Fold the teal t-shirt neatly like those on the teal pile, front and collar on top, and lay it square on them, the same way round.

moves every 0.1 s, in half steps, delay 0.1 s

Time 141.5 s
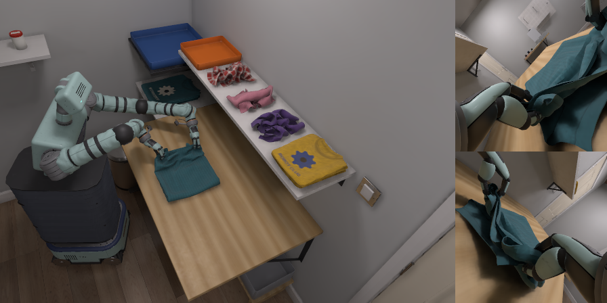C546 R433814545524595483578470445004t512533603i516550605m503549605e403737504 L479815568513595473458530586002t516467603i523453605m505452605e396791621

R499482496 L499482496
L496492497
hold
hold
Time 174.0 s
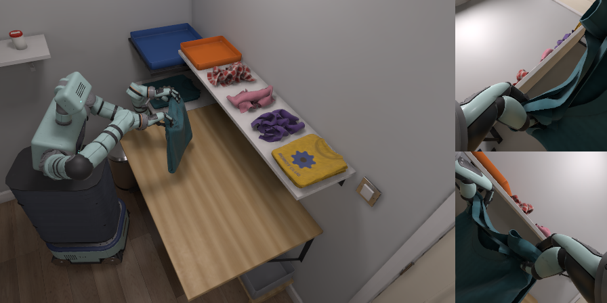C546 R450741528552582524575442533001t517535603i517550605m503547605e383715442 L453745579570571510430571490002t509469604i519456606m505453606e393798599

B468515547
B461518557
B455520565
B452521570
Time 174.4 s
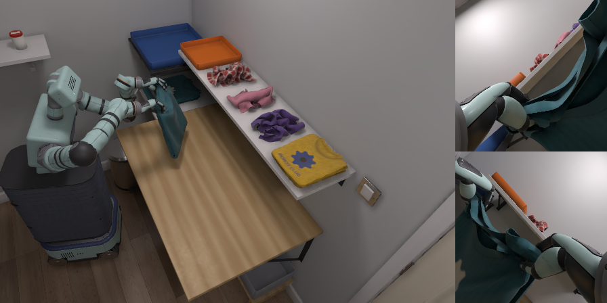C546 R435740553549582530569442543001t518535603i517550605m503546605e381715456 L432745603569570519433571481002t509469604i519456606m505453606e373799614

L496494497 B450522573
B449522574
B451521571
B455520566
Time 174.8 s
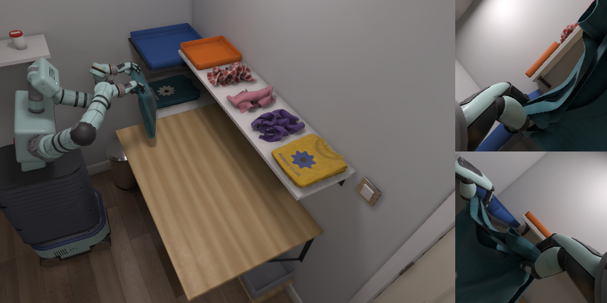C546 R400740592540582541557442559001t518535603i517550605m503546604e371715488 L384745640562570535439571465002t508469603i519456606m505453606e320798638

B461518558
Rt498525487 B467515549
B475512537
B483508525
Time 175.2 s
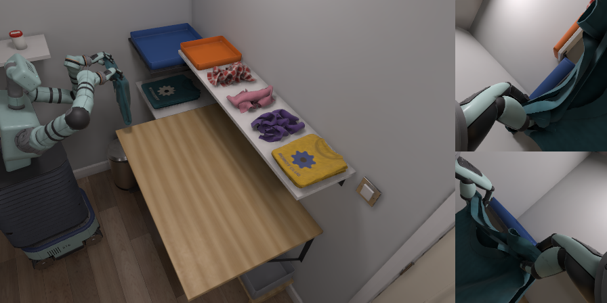C546 R371740614533582547546442567000t519535603i517550605m503546604e362715505 L348745658555570545446571456001t508469603i519457606m505453606e288799644

B492504512
hold
hold
hold
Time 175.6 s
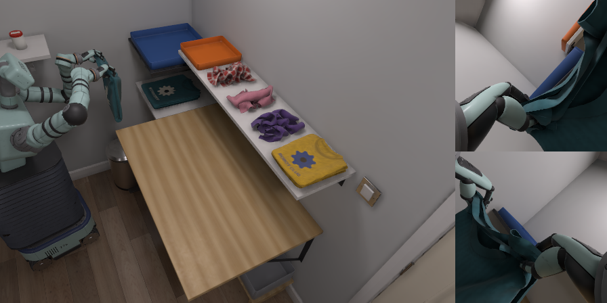C546 R366740617531582549544442569000t519535603i517550605m503546604e360715507 L341745661554570547447571454001t507469603i519457606m505453606e283798645

hold
hold
hold
hold
